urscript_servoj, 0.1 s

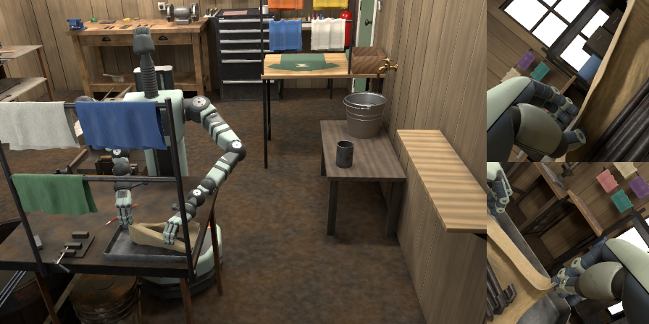R joints 123 4 35 94 30 26 -7, 637 -53 824, 33 3 -94, 94 9 33, 0, tips 11 41 104, 18 43 106, 3 39 106, -10 38 102. L joints 63 35 98 76 -3 13 -107, 695 91 765, 55 -30 -78, -68 37 -63, 16, tips 13 -27 103, 17 -56 105, 3 -56 105, -10 -54 102. Torso joints 591. Base. Camera 1912 309 1724, -88 4 -47, 7 100 -4
servoj([2.1409, 0.0634, 0.6188, 1.6323, 0.5219, 0.4617, -0.1210]) # right
rq_move(255) # right
set_thumb([0.011, 0.041, 0.104]) # right
set_index([0.018, 0.043, 0.106]) # right
set_middle([0.003, 0.039, 0.106]) # right
set_ring([-0.010, 0.038, 0.102]) # right
servoj([1.1059, 0.6129, 1.7133, 1.3325, -0.0458, 0.2228, -1.8674]) # left
rq_move(203) # left
set_thumb([0.013, -0.027, 0.103]) # left
set_index([0.017, -0.056, 0.105]) # left
set_middle([0.003, -0.056, 0.105]) # left
set_ring([-0.010, -0.054, 0.102]) # left
set_torso([0.591])
set_base([0.000, 0.000, 0.0000])

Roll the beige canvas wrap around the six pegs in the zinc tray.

servoj([2.1413, 0.0634, 0.6191, 1.6326, 0.5228, 0.4615, -0.1204]) # right
set_thumb([0.017, 0.069, 0.089]) # right
set_index([0.016, 0.023, 0.097]) # right
set_middle([0.005, 0.030, 0.101]) # right
servoj([1.1026, 0.6177, 1.7094, 1.3274, -0.0613, 0.2192, -1.8734]) # left
rq_move(215) # left
set_thumb([0.013, -0.028, 0.103]) # left
set_index([0.017, -0.055, 0.105]) # left
set_middle([0.003, -0.055, 0.105]) # left
set_ring([-0.010, -0.053, 0.102]) # left
set_base([0.000, 0.000, -0.0002])
